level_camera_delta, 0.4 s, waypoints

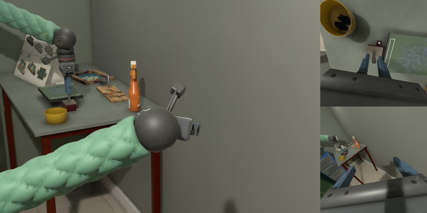R 24 396 1085, 16 27 95, 97 13 -20, 110. L -373 555 1899, 0 100 0, -34 0 94, 24. Base. Camera 639, 0 31 95, 100 1 0

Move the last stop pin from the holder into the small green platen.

R500500500500500500500 L504456510500491501500 B500500500
